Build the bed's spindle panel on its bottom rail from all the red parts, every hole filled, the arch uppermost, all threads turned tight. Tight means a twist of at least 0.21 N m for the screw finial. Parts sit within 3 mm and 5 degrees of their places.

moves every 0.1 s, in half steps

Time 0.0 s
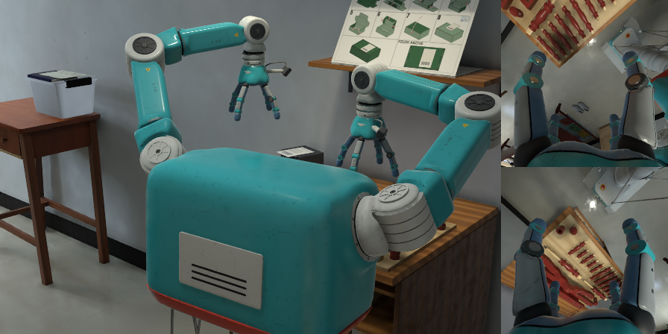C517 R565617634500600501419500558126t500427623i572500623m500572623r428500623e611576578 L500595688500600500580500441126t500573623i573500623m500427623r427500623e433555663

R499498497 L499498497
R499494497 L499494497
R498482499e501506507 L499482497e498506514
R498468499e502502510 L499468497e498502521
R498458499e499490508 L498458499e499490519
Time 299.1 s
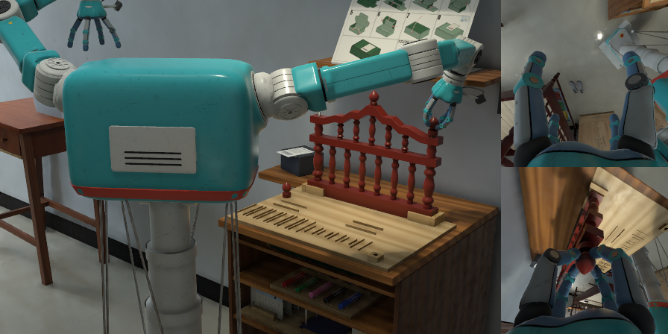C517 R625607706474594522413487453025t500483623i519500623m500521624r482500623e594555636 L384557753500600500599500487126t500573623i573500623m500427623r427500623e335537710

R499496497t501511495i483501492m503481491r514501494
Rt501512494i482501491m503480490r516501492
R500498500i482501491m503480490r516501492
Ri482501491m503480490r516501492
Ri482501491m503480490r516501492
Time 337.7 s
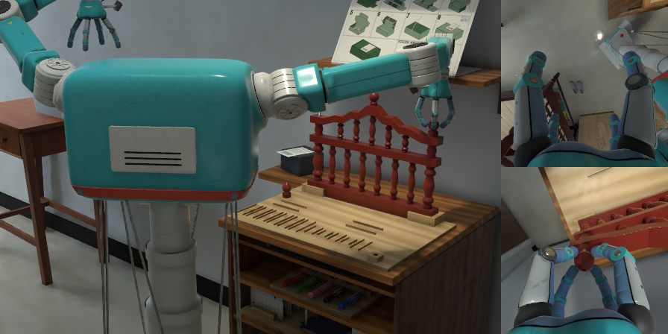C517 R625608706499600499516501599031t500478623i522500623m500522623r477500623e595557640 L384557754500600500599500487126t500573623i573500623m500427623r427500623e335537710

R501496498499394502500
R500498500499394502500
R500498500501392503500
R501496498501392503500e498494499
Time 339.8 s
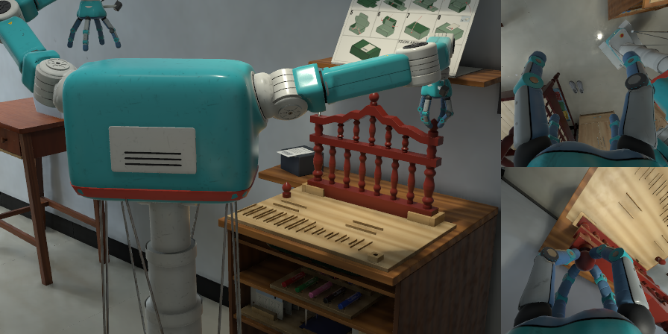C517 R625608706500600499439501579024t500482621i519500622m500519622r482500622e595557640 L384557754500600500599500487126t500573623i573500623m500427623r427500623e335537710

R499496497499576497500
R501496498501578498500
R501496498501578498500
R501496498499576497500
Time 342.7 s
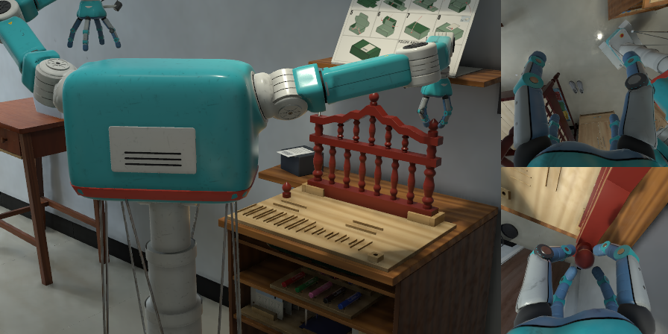C517 R625607706499600499590501544040t500473622i527500622m500526622r474500622e595557640 L384557753500600500599500487126t500573623i573500623m500427623r427500623e335537710

hold
hold
R500480500500502500500m500501500r499500500
R496458500500500500500
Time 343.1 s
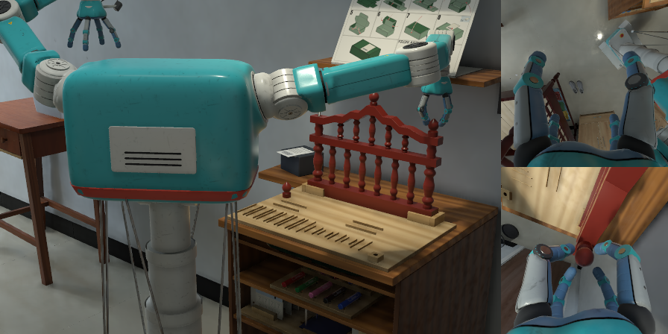C517 R625605706499600499590501543042t500472623i528500623m500528623r473500623e595557641 L384557753500600500599500487126t500573623i573500623m500427623r427500623e335537710

R481438503500492500500
R465432507500484500500
R444450514500474500500
R428474518500468500500
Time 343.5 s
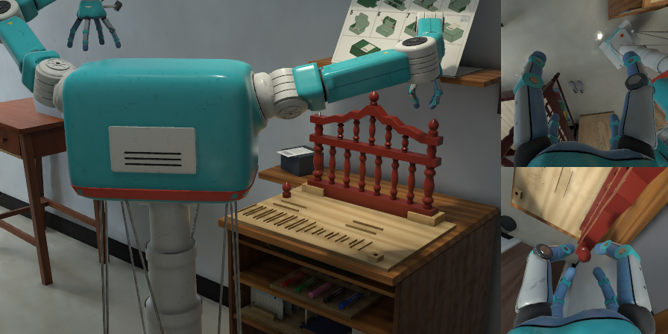C517 R617594708500600499584501554043t500472623i528500623m500528623r472500623e594555641 L384557753500600500599500487126t500573623i573500623m500427623r427500623e335537710

R421484519500464500500
R421486519501462503500
R420488521501462503500
R420488521500464500500
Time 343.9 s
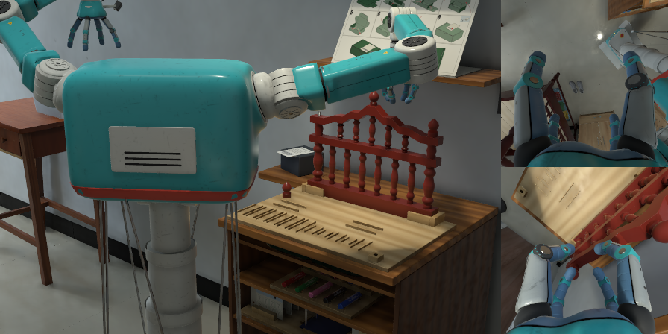C517 R598591713500600499564501577043t500472623i528500623m500528623r472500623e594555642 L384557753500600500599500487126t500573623i573500623m500427623r427500623e335537710

R420488521500464500500
R420490521501462503500
R422492520501462503500
R426496521499464502500
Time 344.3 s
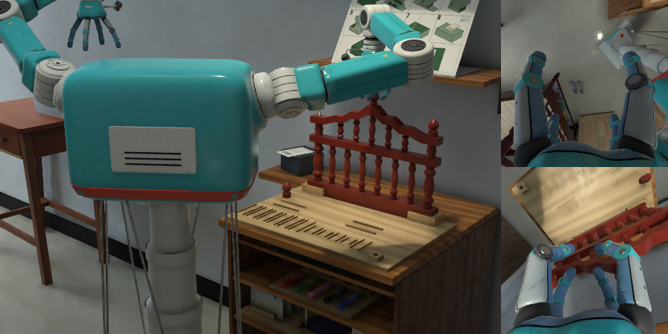C517 R583590717500600499543500590043t500472623i528500623m500528623r472500623e594557649 L384557753500600500599500487126t500573623i573500623m500427623r427500623e335537710

R430504523500464500500
R434512524502464501500e494510536
R440520525501464503500e492504536
R444526526499462502500e491508537
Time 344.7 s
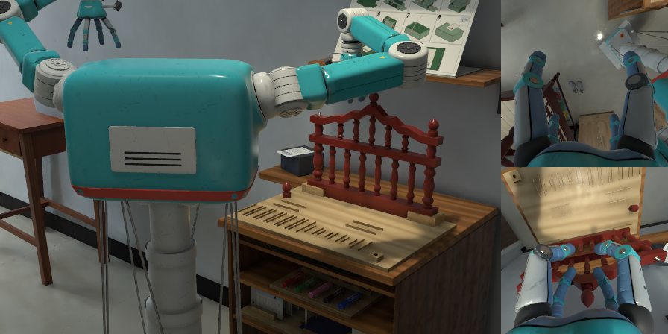C517 R569592722500600500517500599043t500472623i528500623m500528623r472500623e592560657 L384557754500600500599500487126t500573623i573500623m500427623r427500623e335537710

R447536528500462500500
R452544528502464501500
R457552530502464501500
R461556531500462500500
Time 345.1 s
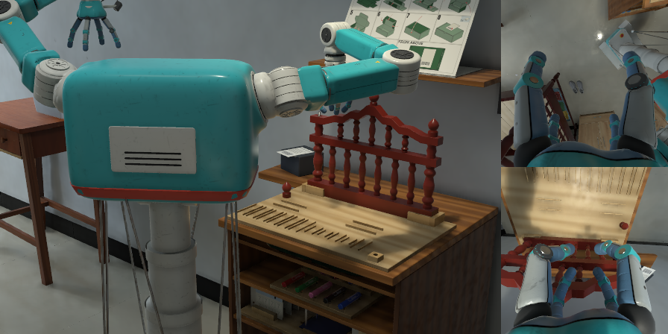C517 R558602729500600500489500599043t500472623i528500623m500528623r472500623e590565666 L384557754500600500599500487126t500573623i573500623m500427623r427500623e335537710

R463560532500462500500
R463564532502464501500
R465566531502464501500
R465564531500462500500
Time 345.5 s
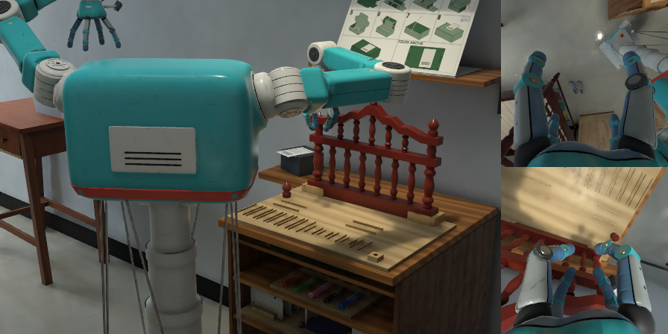C517 R550616737500600500462500592043t500472623i528500623m500528623r472500623e586574674 L384557754500600500599500487126t500573623i573500623m500427623r427500623e335537710

R465564533500462500500
R465564533502464501500
R465564533502464501500
R465564531502464501500
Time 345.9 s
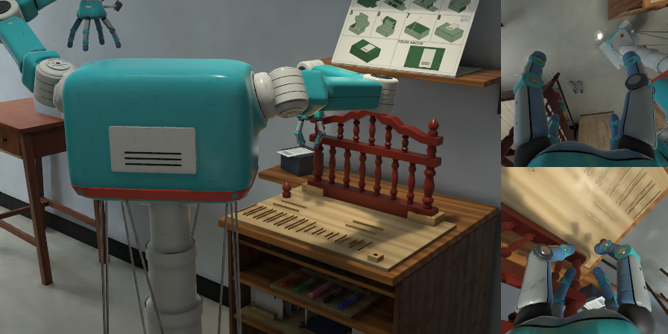C517 R542631744500600500438500578043t500472623i528500623m500528623r472500623e581582682 L384557754500600500599500487126t500573623i573500623m500427623r427500623e335537710

R465564531502464501500
R464564530503462499500
R463564532501462498500
R465564533500464500500
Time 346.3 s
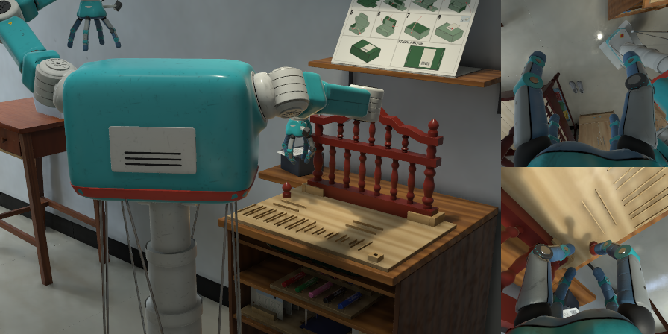C517 R534647753500600500416500555043t500472623i528500623m500528623r472500623e573590689 L384557754500600500599500487126t500573623i573500623m500427623r427500623e335537710

R467560532502466501500
R469558528502466501500
R472550525502470501500
R476540520500476500500
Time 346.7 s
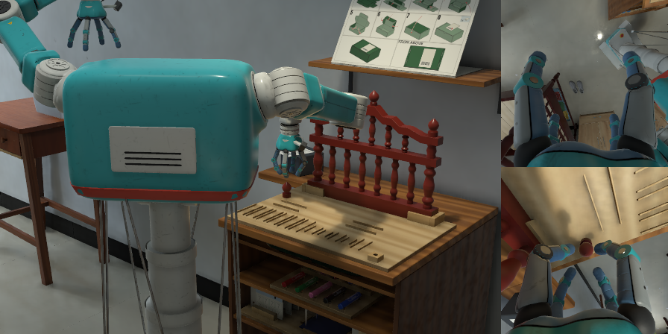C517 R527660759499600501406499534043t500472623i528500623m500528623r472500623e564596695 L384557754500600500599500487126t500573623i573500623m500427623r427500623e335537710

R486522512501486498500
hold
R499496497502500501500
hold
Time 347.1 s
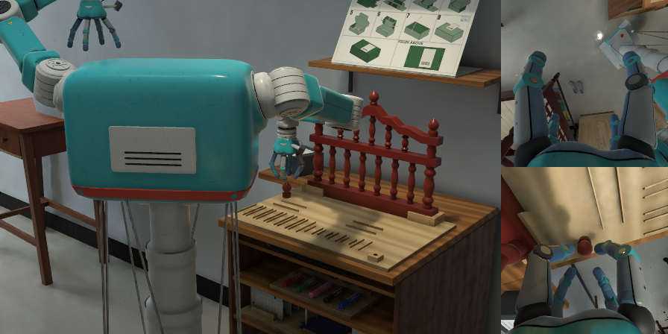C517 R526662760500600501404500530043t500472623i528500623m500528623r472500623e561598697 L384557754500600500599500487126t500573623i573500623m500427623r427500623e335537710

R501500498
R501512498
R500524496
R500528496
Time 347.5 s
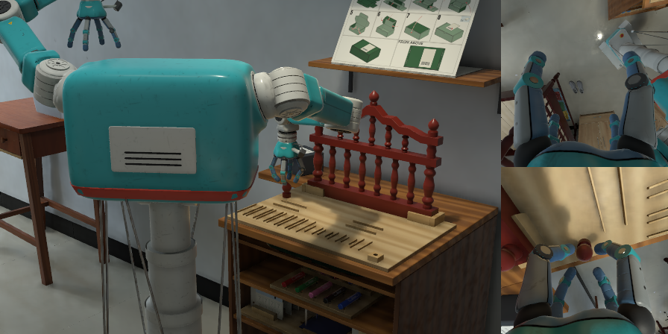C517 R526665760499600501405499530043t500472623i528500623m500528623r472500623e561599696 L384557754500600500599500487126t500573623i573500623m500427623r427500623e335537710

R499528497
R501524498
R501520498500498500500
hold
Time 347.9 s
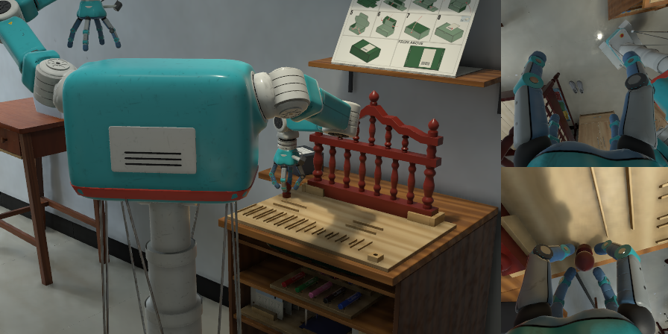C517 R526671760499600501404499529043t500472623i528500623m500528623r472500623e559602696 L384557754500600500599500487126t500573623i573500623m500427623r427500623e335537710

hold
hold
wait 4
Rt500504500i496500500m500496500r504500500
hold
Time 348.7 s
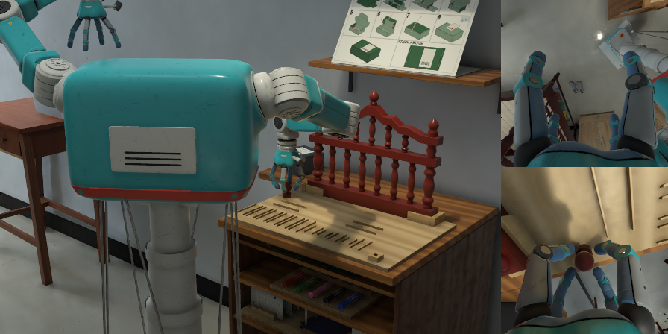C517 R526671760499600501404499529042t500473623i528500623m500528623r472500623e559602696 L384557754500600500599500487126t500573623i573500623m500427623r427500623e335537710

Rm500496500
Rt500504500i496500500m500496500r504500500
Rt500504500i496500500m500496500r504500500
Rt500504500i496500500m500496500r504500500
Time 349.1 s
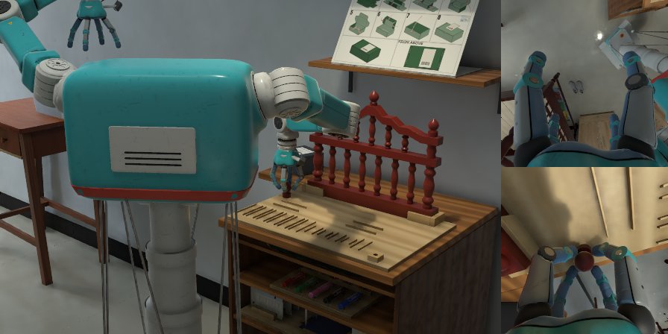C517 R526671760499600501404499529032t500478623i523500623m500523623r477500623e559602696 L384557754500600500599500487126t500573623i573500623m500427623r427500623e335537710

Rt500504500i496500500m500495500r504500500
Rt500502500i496500500m500495500r504500500
Rt500499500i496500500m500501500r499500500
Rt500503499i496500499m500495498r505500498
Rt500509496i489500495m500488494r512500494
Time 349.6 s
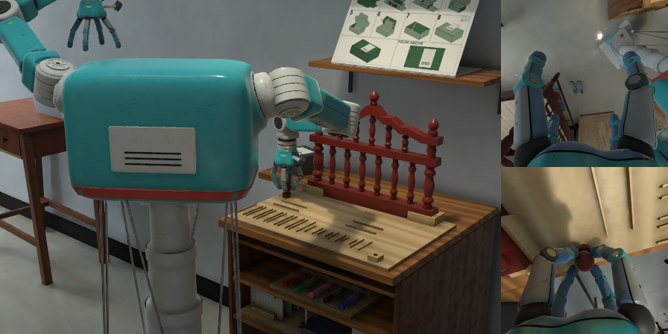C517 R526671760499600501404499529029t500479623i520500623m500521623r478500623e559602696 L384557754500600500599500487126t500573623i573500623m500427623r427500623e335537710

Rt500511495i487500493m500485493r515500493
R498490499r514500494
R498476499t500509496i488500494
R501460498
